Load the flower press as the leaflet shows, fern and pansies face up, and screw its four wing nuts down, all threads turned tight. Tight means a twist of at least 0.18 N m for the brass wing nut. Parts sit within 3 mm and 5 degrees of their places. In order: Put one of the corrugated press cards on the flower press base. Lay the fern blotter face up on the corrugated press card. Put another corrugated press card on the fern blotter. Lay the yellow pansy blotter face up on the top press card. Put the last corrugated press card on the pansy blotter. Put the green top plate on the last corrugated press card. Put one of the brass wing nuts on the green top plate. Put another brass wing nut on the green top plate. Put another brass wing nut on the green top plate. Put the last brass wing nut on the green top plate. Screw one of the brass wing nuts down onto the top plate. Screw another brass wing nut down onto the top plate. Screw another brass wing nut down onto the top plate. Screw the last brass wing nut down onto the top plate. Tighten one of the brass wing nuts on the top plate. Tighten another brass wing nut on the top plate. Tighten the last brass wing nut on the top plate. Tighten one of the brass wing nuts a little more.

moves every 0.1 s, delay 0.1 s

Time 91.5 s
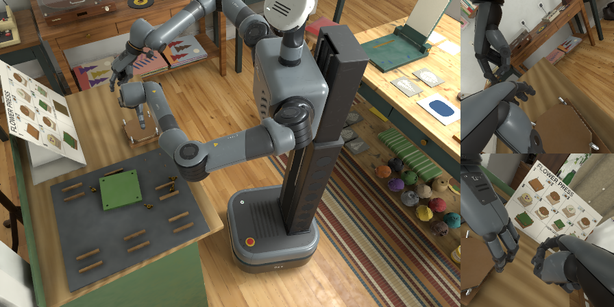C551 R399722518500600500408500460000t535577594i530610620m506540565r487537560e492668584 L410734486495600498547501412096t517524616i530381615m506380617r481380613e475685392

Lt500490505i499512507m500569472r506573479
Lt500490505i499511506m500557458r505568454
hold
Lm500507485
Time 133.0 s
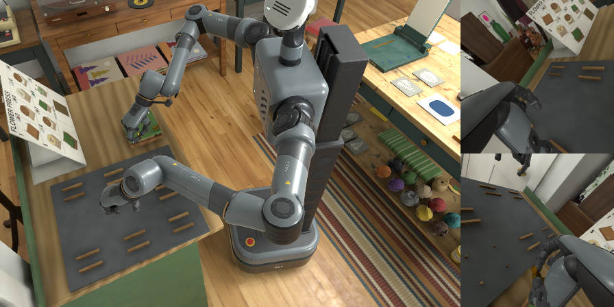C551 R413741465496600496435494424002t517533607i525557609m506545564r487542557e470681564 L420722378500600500599500490037t517490623i527418625m506456575r487459567e529672341

R469498539500478501500
R470500538500478500500
R470500539500477499500e497513496
R473501536500477499500
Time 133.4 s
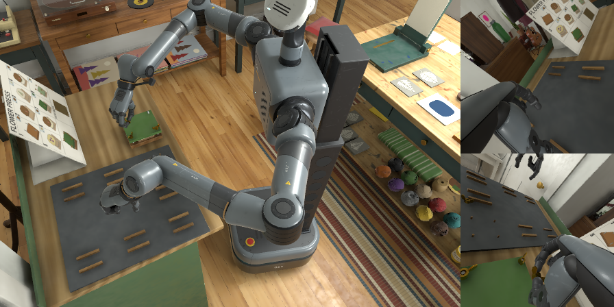C551 R400740482496600494464493407002t517533607i525557609m506545564r487542557e472674567 L420722378500600500599500490037t517490623i527418625m506456575r487459567e529672341

R480501528500480500500
R486502519500485500500
R492505512
R495507507
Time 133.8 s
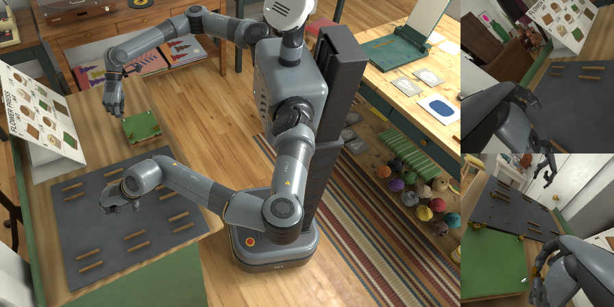C551 R391741493499600493489493401002t517533607i525557609m506545564r487542557e469681563 L420722378500600500599500490037t517490623i527418625m506456575r487459567e529673341

hold
hold
hold
hold
R503503497
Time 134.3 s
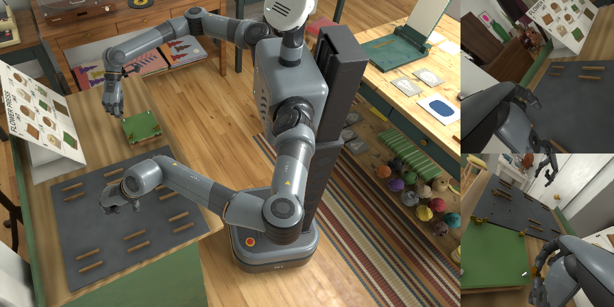C551 R391742495499600493489493401002t517533607i525557609m506545564r487542557e468682562 L420722378500600500599500490037t517490623i527418625m506456575r487459567e529673341

R506507495
R507508495
R506506496
R503505497
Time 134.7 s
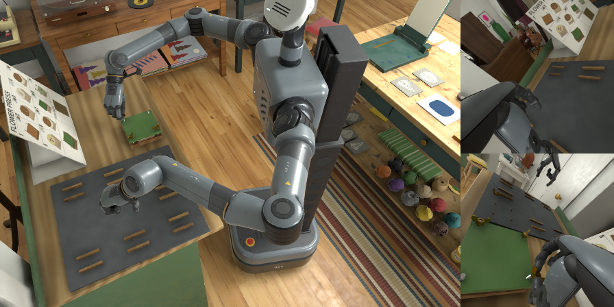C551 R392745493499600493489493401002t517533607i525557609m506545564r487542557e469683563 L420722378500600500599500490037t517490623i527418625m506456575r487459567e529673341

R500504498
R499503498
R499502499
R499502499
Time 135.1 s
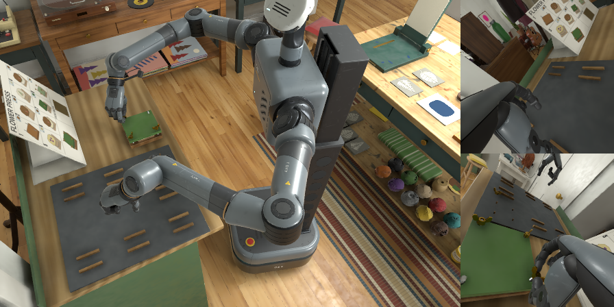C551 R393747492499600493489493401002t517533607i525557609m506545564r487542557e469684562 L420722378500600500599500490037t517490623i527418625m506456575r487459567e529673341

R499502499
R500503500
R501503501
hold
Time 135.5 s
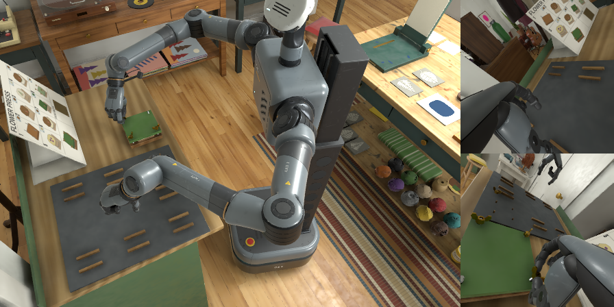C551 R393747492499600493489493401002t517533607i525557609m506545564r487542557e468684562 L420722378500600500599500490037t517490623i527418625m506456575r487459567e529673341

R500502500
hold
hold
Rt501506498i500495498r500501500
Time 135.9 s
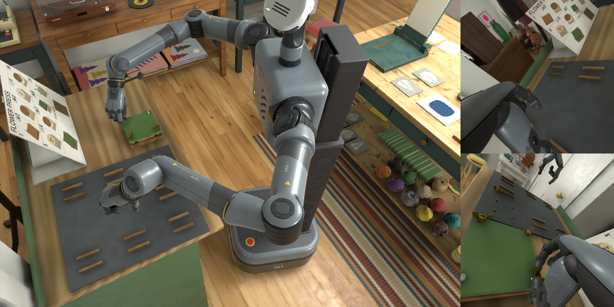C551 R393748492499600493489493401002t517533607i525557609m506545564r487542557e468684562 L420722378500600500599500490037t517490623i527418625m506456575r487459567e529673341

Rt500502499i500498499r500501500
Rt500499500i500501500r500499500
Rt500498500r500499500
Rt500498500i500503500
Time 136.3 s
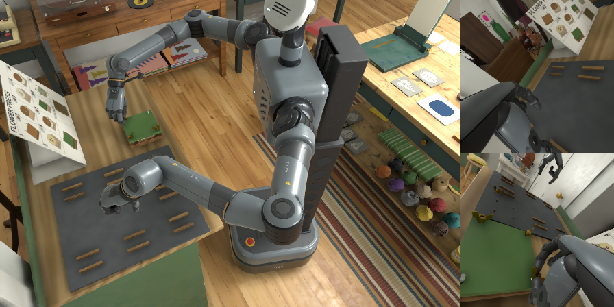C551 R393748492499600493489493401003t517532607i525557609m506545564r487542557e468684562 L420722378500600500599500490037t517490623i527418625m506456575r487459567e529673341

Rt500497500i500503500
Rt500494500i501507500m500500502r500500502
Ri501508500m500499505r500499505
Rt500497500m500498507r500498506
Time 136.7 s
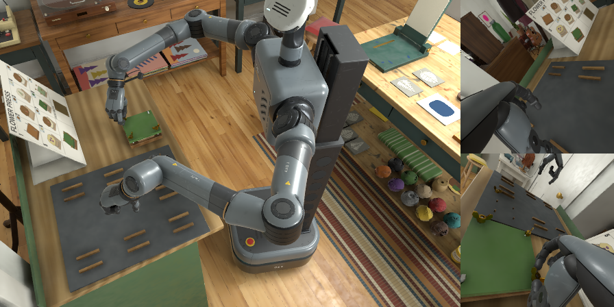C551 R393748492499600493489493401010t517527607i525562609m506545565r487542558e468684562 L420722378500600500599500490037t517490623i527418625m506456575r487459567e529673341

Rm500499508r500499506
Rr500500505
Rm500500504
R500498500m500500502r500500502
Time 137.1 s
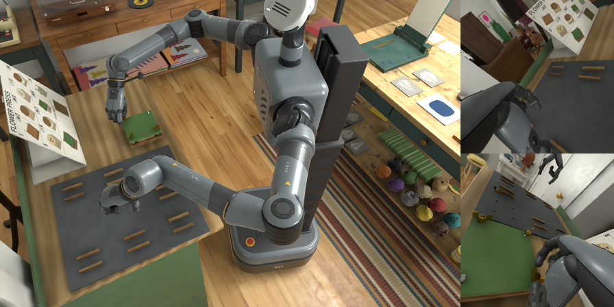C551 R393748492499600493489493401013t517526607i526567609m506544573r487540565e468684562 L420722378500600500599500490037t517490623i527418625m506456575r487459567e529673341

R500491500
R502483497500499500500
R512480486500494500500
R524483472500489500500e498491498
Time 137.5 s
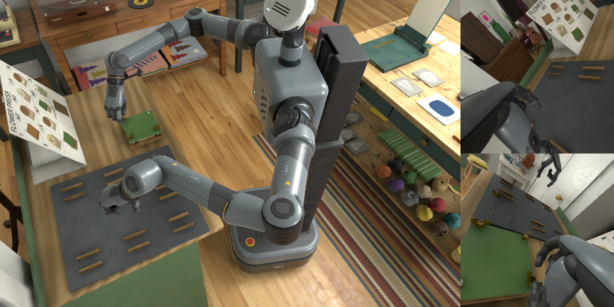C551 R394744491499600493490493401013t517526607i526567609m506543574r487540566e468683562 L420722378500600500599500490037t517490623i527418625m506456575r487459567e529673341

R533490459500485500500e495495493
R539497451500483500500e493500489
R543500448500482500500e490503484
R542499449500482500500e489503481
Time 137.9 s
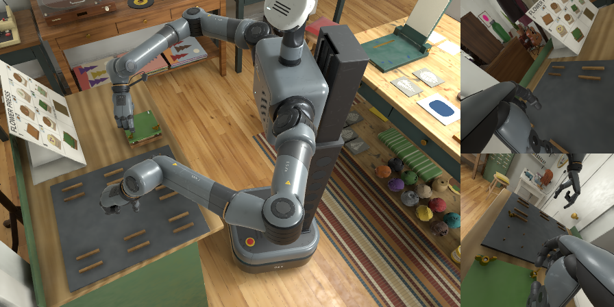C551 R408740473500600493513493401013t517526607i526567609m506543575r487540566e467681560 L420722378500600500599500490037t517490623i527418625m506456575r487459567e529672341

R543500449500481500500e488504477
R543500449500481500500e487506472
R542500449499482500500e487506468
R542500449499482499500e487505463
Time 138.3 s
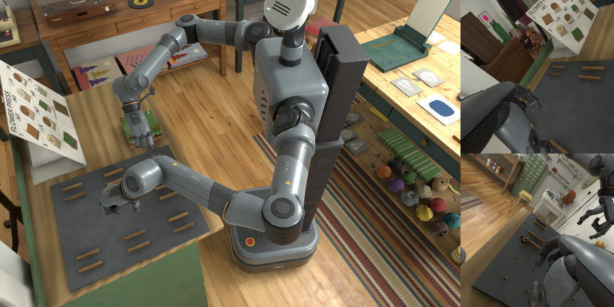C551 R427740451501600494540494408013t517526607i526567609m506543575r487540566e461683550 L420722378500600500599500490037t517490623i527418625m506456575r487459567e529672341

R541502450500481499500
R538505454500481500500
R526516469500488500500
R513525485
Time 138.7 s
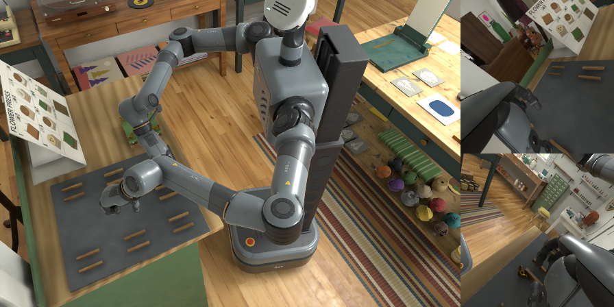C551 R443742430504600494563493422013t517526607i526567609m506543575r487540566e457686533 L420722377500600500599500490037t517490623i527418625m506456575r487459567e529672341

R504525496
R501518500
R499509501
Re500498501
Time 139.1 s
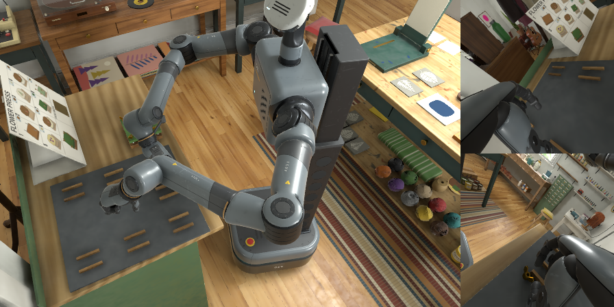C551 R445751428504600494563493423013t517526607i526567609m506544575r487540566e457691528 L420722378500600500599500490037t517490623i527418625m506456575r487459567e529672341

hold
hold
R504504499t500502500i500498500
R507508498i500498499
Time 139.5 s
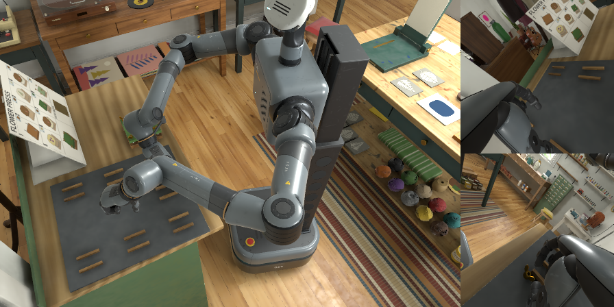C551 R445751428504600494563493423013t517526607i526567609m506543575r487540566e457691528 L420722378500600500599500490037t517490623i527418625m506456575r487459567e529672341

R507511497i500499500
R505512498t501502499i500498499
R503512499t500500501i500500501
R501510500t501501500i500498500
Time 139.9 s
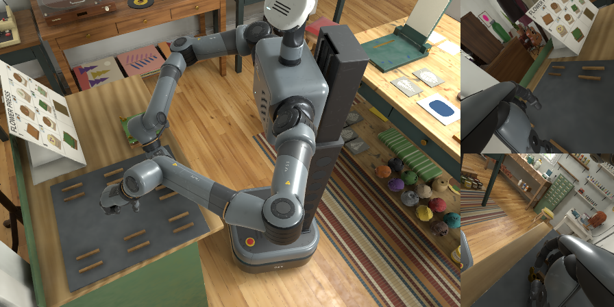C551 R448756427504600494563493423010t517528607i526565609m506544575r487540566e457693528 L420722378500600500599500490037t517490623i527418625m506456575r487459567e529672341

R500508501t500499501i500501501
R500506501
R500503500i500501500
hold
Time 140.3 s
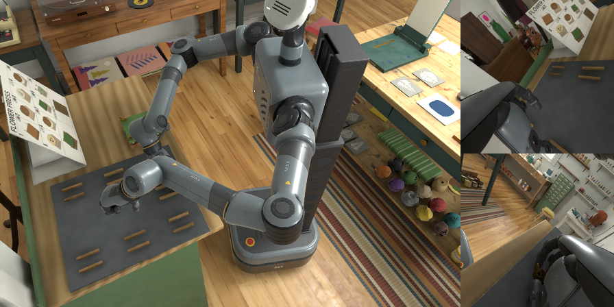C551 R448759427504600494563493423010t518528607i526565609m506544575r487540566e458694527 L420722378500600500599500490037t517490623i527418625m506456575r487459567e529672341

hold
Rt500502501i500497500
Rt499504500i499495500
R500501500
Ri499495500
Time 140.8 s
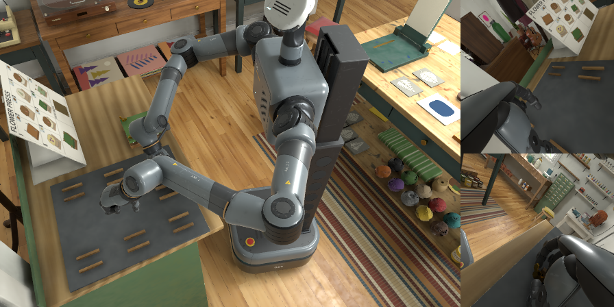C551 R448759427504600495563493423007t518529607i525563609m506543575r487540566e458694527 L420722378500600500599500490037t517490623i527418625m506456575r487459567e529672341

Ri500495500
Rt500501501i499495500
Rt500502501i499495500
Rt501500500i500499499
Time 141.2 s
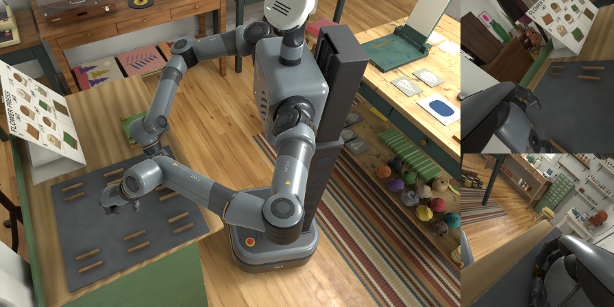C551 R448759427504600495563493423002t517532607i525558609m506544575r487540566e458695527 L420722378500600500599500490037t517490623i527418625m506456575r487459567e529672341

Rt501503498i500497497m500500498r500500498
Rt501506497i499494495m500500497r500500497
hold
Rt501507498i499492497m500500497r500500497
